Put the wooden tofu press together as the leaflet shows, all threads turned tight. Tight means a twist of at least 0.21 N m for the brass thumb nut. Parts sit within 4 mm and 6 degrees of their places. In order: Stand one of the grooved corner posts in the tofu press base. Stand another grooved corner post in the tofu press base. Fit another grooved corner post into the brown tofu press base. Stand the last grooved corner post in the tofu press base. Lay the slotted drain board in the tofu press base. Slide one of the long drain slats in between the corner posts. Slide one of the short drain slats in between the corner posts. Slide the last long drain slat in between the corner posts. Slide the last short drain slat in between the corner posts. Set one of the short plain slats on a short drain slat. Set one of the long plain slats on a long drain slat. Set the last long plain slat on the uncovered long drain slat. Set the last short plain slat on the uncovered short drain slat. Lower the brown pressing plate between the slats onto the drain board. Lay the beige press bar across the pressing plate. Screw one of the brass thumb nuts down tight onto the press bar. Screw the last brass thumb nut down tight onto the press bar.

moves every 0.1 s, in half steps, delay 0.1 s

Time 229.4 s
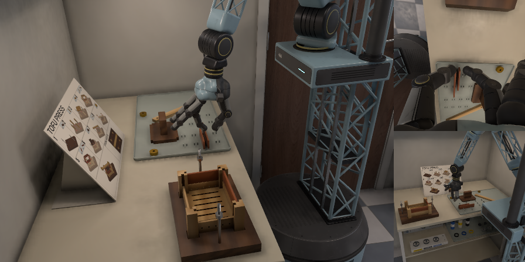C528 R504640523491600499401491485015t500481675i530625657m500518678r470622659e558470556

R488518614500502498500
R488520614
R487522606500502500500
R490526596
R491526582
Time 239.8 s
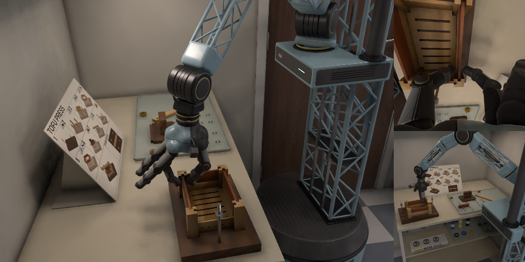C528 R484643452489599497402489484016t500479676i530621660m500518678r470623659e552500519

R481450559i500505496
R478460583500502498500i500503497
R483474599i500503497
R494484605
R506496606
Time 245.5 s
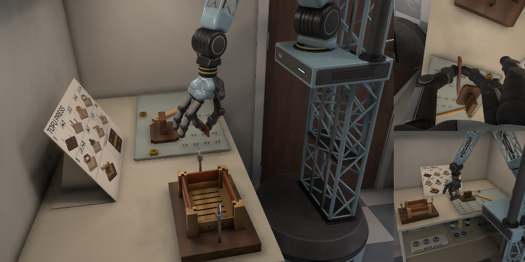C528 R502635511493600497412493454001t500487675i530597675m500511677r470595676e556471556

R511458402498460500500
R511460402498460500500
R511462402500460500500
R512468398500460500500
R512474396498460500500
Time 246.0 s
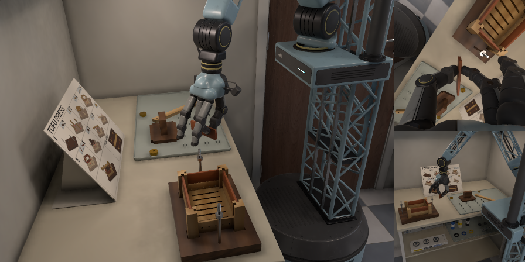C528 R505624485495600495435493424001t500487675i530595677m500511677r470595676e557472551

R510482396498458500500
R510486396498458500500
R511496394498458500500
R511506394498456502500
R508514395498456502500
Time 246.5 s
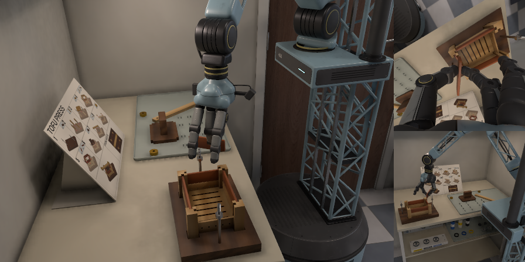C528 R508621456498600493469493405001t500487675i530595677m500511677r470595676e551482541

R510520396498458500500
R510526398500458500500
R509530402500460502500
R508536416498466502500
R505538438498474502500
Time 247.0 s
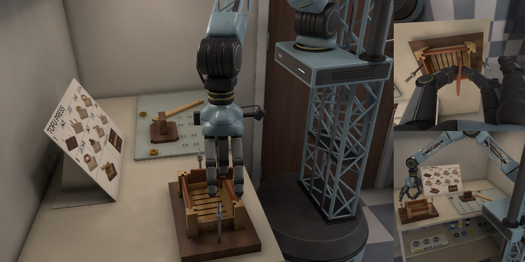C528 R511628429501600493507493400001t500487675i530595677m500511677r470595676e545500525

R501532465498486500500
R501522484498494500500
R501512496
hold
hold
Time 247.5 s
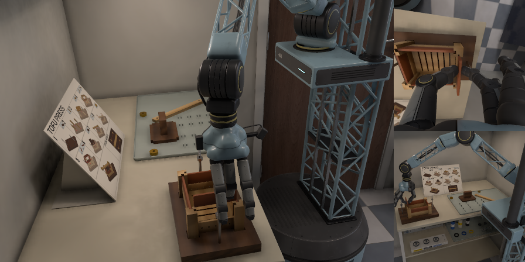C528 R511634422502600493517493402001t500487675i530595677m500511677r470595676e543506521

R500500502
hold
hold
hold
R500504502498500502500
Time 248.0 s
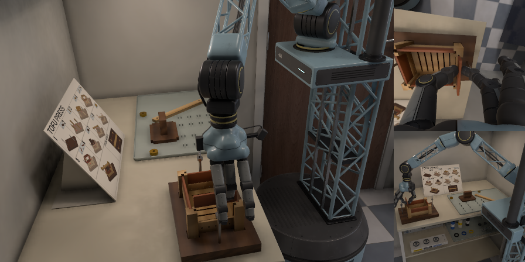C528 R511635422502600493517492402001t500487675i530595677m500511677r470595676e543506521

R499510504496498501500
R499512504496498501500
R500512502
R500514502
R500516500
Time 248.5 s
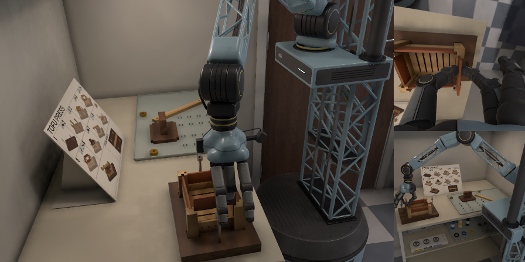C528 R511638423501600490518490402001t500487675i530595677m500511677r470595676e542507522

R500524500
R500532500
R500536500
R500532500
R500524502
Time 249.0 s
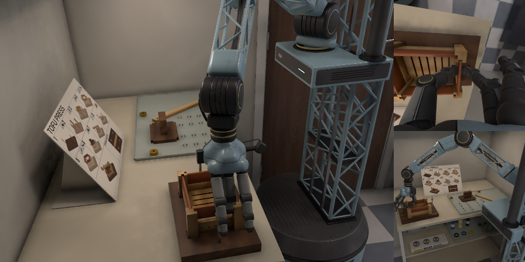C528 R511646423501600490518490402001t500487675i530595677m500511677r470595676e541511520

R500514502
R500508502
hold
hold
R500500502t500509497m500485494
Rt500499500m500499500
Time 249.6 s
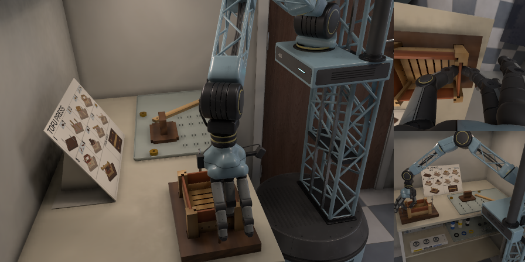C528 R511648423501599490518490402000t500488675i530595677m500511677r470595676e541512519

Rm500501500
R500500500
Rt500500499m500500499
Rt500499500i500502499m500500499r500502499
Rt500496500m500503500
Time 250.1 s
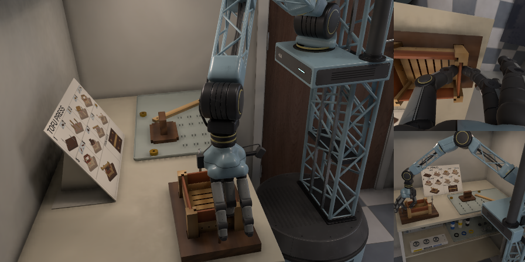C528 R511648423501600490518490402005t500485675i530595677m500514678r470595676e541512519

Rt500495500m500504500
Rm500503500
Rt500498500i500514492r500513493
R500488502t500496500i500517490m500504500r500516491
R501476504t500493500i500516490m500507500r500521487
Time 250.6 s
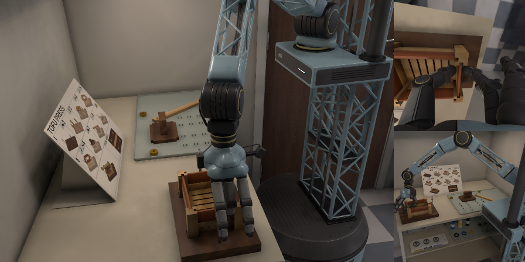C528 R511647423501600490518490402014t500481675i530606671m500518678r470605670e541511519

R502458517500492500500t500489500i500515489m500510500r500513491
R505446534500484500500t500488500i500512491m500511500r500510493
R509448563500472500500i500509493r500507495
R510460588500460500500i500506495
R506472604502456500500r500504497
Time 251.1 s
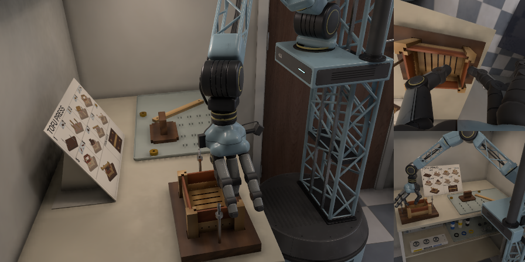C528 R513635435502599490537490408039t500468675i530622659m500530678r470623659e540499532

R499482608502458498500
R493488609502462498500
R484492611502466498500
R476496609504470501500
R471498606504472501500
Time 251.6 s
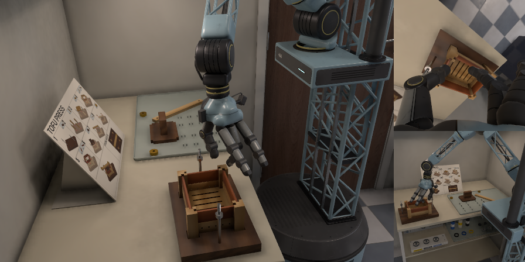C528 R510632464504600492566491425041t500467675i530624657m500531678r470625657e535488553

R465500605502472498500
R459502604502472498500
R455504603502474500500
R454504599502474500500
R452506600504472501500
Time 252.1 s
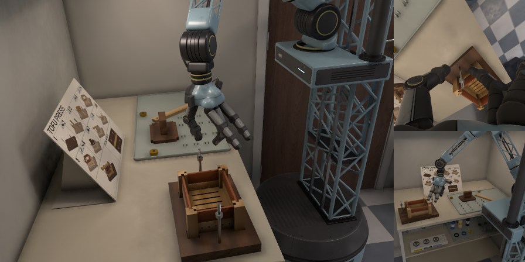C528 R500633491506600495583493445041t500467675i530624657m500531678r470625657e529484572

R448506599504472501500
R448506597502474502500
R448506597502474502500
R448508597502472500500
R447508595502472500500
